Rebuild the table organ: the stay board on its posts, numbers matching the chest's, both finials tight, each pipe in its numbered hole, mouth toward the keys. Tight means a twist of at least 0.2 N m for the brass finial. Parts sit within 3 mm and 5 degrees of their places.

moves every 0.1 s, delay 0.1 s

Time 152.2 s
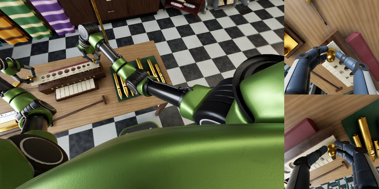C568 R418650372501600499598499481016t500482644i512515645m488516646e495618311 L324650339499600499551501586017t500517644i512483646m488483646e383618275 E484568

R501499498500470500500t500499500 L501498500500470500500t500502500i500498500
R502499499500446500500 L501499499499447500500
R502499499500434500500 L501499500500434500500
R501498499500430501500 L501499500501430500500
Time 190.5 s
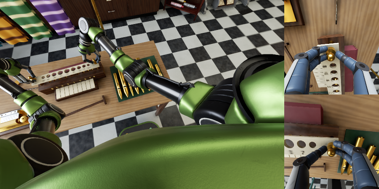C568 R418650372501600500596499529016t500481644i512513646m488515646e494612317 L324651339500600499506501600018t500517644i512482646m488484646e388624273 E484568

R501498500501567502500 L502498500501568499500t500493498i500507498m500505498
R500498500501548502500 L502498500501549499500t500492497i500508497m500506497
L502497500501527499500t500491497i500509497m500507497
R500498500500510501500 Lt500490496i500510497m500509497
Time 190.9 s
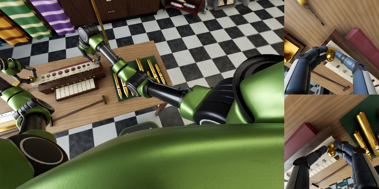C568 R418650372500600500596500471015t500481644i512513646m488515646e496619311 L324651339500600499560501580016t500516644i512482646m488484646e382617276 E484568

hold
Li500511496
Rt500509497m500488496
R501499499
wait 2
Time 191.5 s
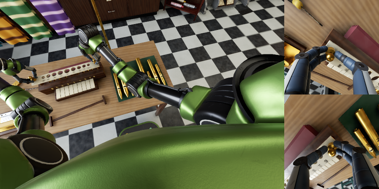C568 R418650372500600500594500466015t500482644i512513646m488516646e496620310 L324651339500600500564500576016t500516644i512482646m488484646e381616276 E484568

hold
R501499499500498500500t500505499i500494498m500493498 L501498501500498500500t500495498i500507498m500506498
R501499499500493500500t500501500i500499500m500499500 L501498501500494500500t500499500i500501500m500501500
R501499499500474500500t500499500i500501500m500501500 L501498501500475500500t500501500i500499500m500499500
R501499499500454499500t500498500i500502500m500502500 L500498501500454501500t500502500i500498500m500498500
R501499499500438500500 L500499500500438501500t500502500
